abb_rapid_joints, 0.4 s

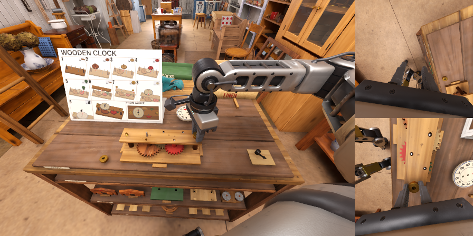R joints 81 57 -85 127 -95 91 166, 345 -198 114, 0 0 -100, 99 -11 0, 25. L joints 91 69 -85 106 -88 96 -112, 417 337 172, 0 0 -100, 51 -86 0, 41. Torso joints 432. Base. Head -23 45. Camera 115 -31 467, 65 -27 -71, -39 -92 0
T_ROB_R: MoveAbsJ [80.9,57.1,-84.7,127.0,-95.4,91.0,165.7], vmax, fine, tool0;
T_ROB_R: g_MoveTo 25.2;
T_ROB_L: MoveAbsJ [90.9,69.0,-84.5,105.7,-88.1,96.0,-112.2], vmax, fine, tool0;
T_ROB_L: g_MoveTo 40.8;
Set_torso [431.8];
Set_base [0.0,0.0,0.0];
Set_head [-22.7,45.0];

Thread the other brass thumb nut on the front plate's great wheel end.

T_ROB_R: MoveAbsJ [80.9,57.2,-84.8,127.1,-95.5,90.9,165.7], vmax, fine, tool0;
T_ROB_R: g_MoveTo 16.5;
T_ROB_L: MoveAbsJ [88.8,59.5,-86.3,108.6,-89.8,92.9,-60.8], vmax, fine, tool0;
T_ROB_L: g_MoveTo 46.8;
Set_base [0.1,0.1,0.0];
Set_head [-22.6,45.0];
